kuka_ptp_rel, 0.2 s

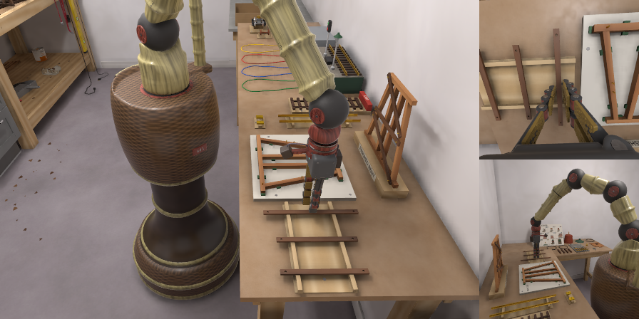R joints -2 30 31 77 0 41 -47, 674 22 54, 1 0 -100, -75 66 0, 17. Torso joints 259. Camera 1008 -526 690, -58 52 -63, 67 74 -1

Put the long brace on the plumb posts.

PTP_REL {A1 -0.03, A2 0.83, A3 0.33, A4 -0.36, A5 0.00, A6 -0.81, A7 0.03}
